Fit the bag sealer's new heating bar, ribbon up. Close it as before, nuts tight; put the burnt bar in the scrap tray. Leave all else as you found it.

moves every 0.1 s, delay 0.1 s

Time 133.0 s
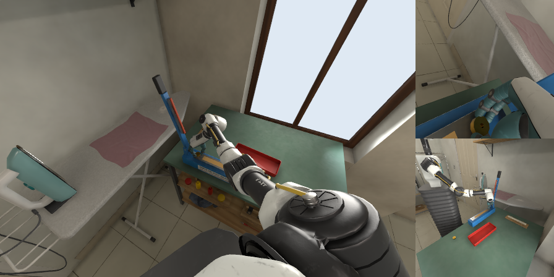C546 R481671390500600499401500488020t515528625i524562626m507563626r490542556l478541551e522608320 E467546

R500499499501536500500t501495500i500505500m500505500
R500499499500547500500t500495500i499508500m500506500r500500503l500500503
R500499498500554500500t499498500m500504500r500499504l500499503
R499498498500556500500i500502500r500498507l501498506
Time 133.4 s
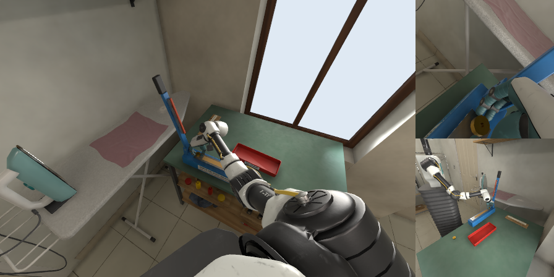C546 R481671390500600500404500529030t516523625i524568626m507569626r490542557l478541551e527617309 E467546

R498498499501556500500r500499504l500499504
R498498499501555500500t500501500m500499500r500500504l500500503
R499498499500555499500r500500502l500500502
R499499499500555499500r500500502
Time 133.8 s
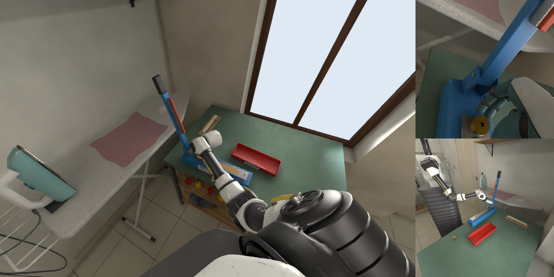C546 R481671390499600500449500586032t515523625i524570626m507570626r490541563l478540557e523625295 E467546

R499499500500556499500r500500502
R499499499501557499500r500500502l501500501
R499498500501554499500r500499501
R499498499500549499500
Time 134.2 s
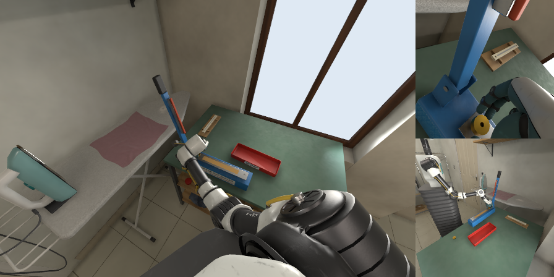C546 R481671390499600500519500598031t515524625i524570626m507570626r490541565l478540558e509624292 E467546

R499498499500537499500l500499501
R500497499500520499500
hold
hold
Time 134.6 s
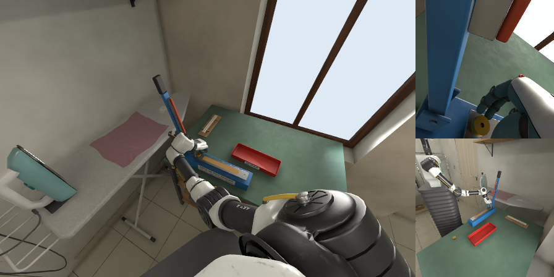C546 R481671390500600501564500577031t515524625i524570626m507570626r490540566l479539559e501618297 E467546

hold
Rt500505500i500494500m500494500
R499499499
Rt500505500i499494500m500494500
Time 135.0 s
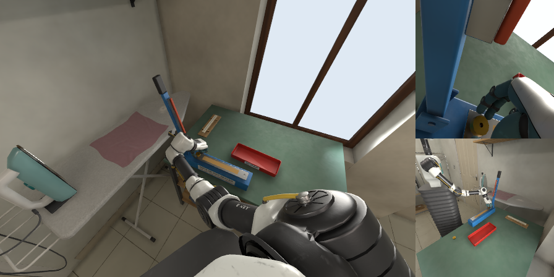C546 R481671390500600501564500577029t515524625i524569626m507569626r490540566l479539560e500618298 E467546

Rt499500500i499494500m500494500
Ri500494500m500499500
Rt500507498i500496499m499496498
Rt501515496i499495497m499494496r500500497l501501498
